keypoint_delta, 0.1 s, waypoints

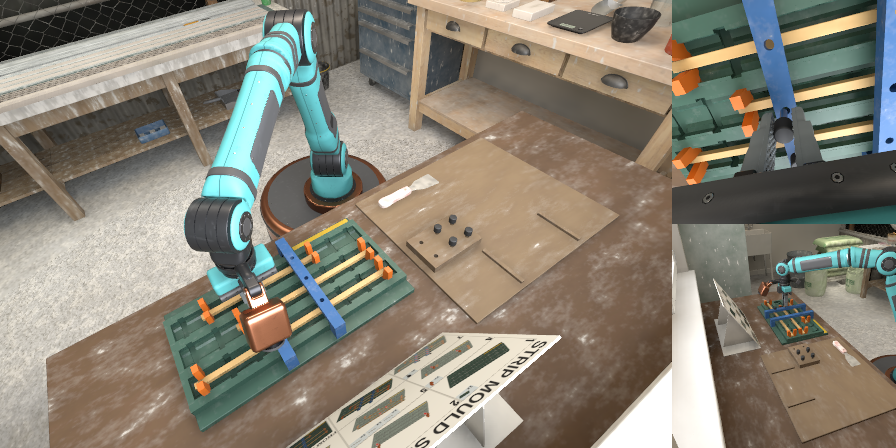R -217 606 358, 0 100 0, 84 1 54, 17. Base. Camera 695, -7 74 67, 100 9 0

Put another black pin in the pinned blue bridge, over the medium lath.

R499513499516500512487499493 B500500500
